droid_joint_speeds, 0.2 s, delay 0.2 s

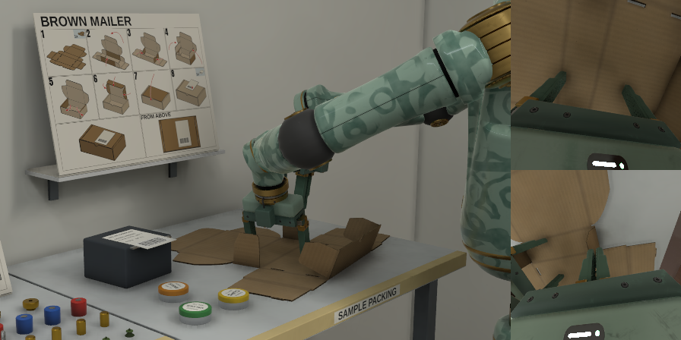R joints 62 25 -67 85 90 -107 89, 524 -121 883, 11 5 -99, -3 -100 -6, 4. L joints 67 14 -85 68 96 -78 -17, 506 18 817, -1 -26 -96, -100 3 0, 103. Torso joints 357. Base. Camera -176 1432 1280, 45 -87 -19, -89 -46 1

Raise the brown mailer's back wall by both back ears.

[0.03, -0.47, -0.01, -1.07, 0.07, 0.00, -0.54, 0.80, 0.22, 0.17, 0.01, 0.47, 0.15, -0.27, 0.40, 0.06, 0.001, 0.000, 0.000, 0.00]
